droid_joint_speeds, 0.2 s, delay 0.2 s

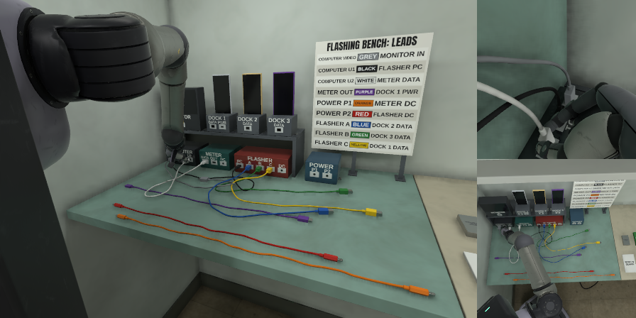R joints 103 13 12 76 -1 25 -77, 653 -196 33, 47 -50 -73, 70 71 -4, 4, tips 9 26 104, 13 48 105, 6 38 53, -8 37 47. Torso joints 810. Base. Camera -330 -268 362, 94 -13 -33, -16 -99 -5

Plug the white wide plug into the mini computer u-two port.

[0.25, -0.11, 0.09, 0.59, 0.09, 0.34, -0.12, 1.00, 0.000, 0.000, 0.000, 0.000, 0.000, 0.000, 0.000, 0.000, 0.000, 0.000, 0.000, 0.000, 0.001, 0.000, 0.000, 0.00]
